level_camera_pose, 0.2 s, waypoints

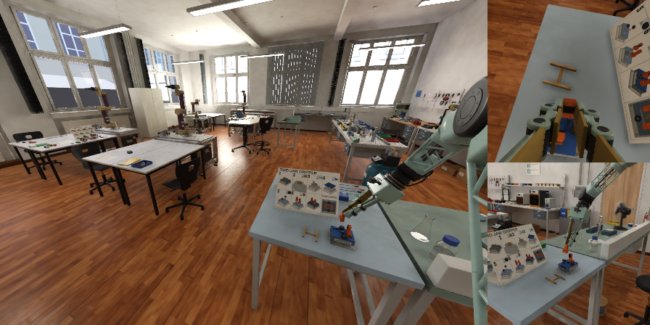R 560 571 705, -50 84 21, 35 -2 94, 19. Base. Camera 761, 0 38 93, 100 0 0
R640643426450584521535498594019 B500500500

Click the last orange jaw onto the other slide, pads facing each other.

R639648425444579524537498593000
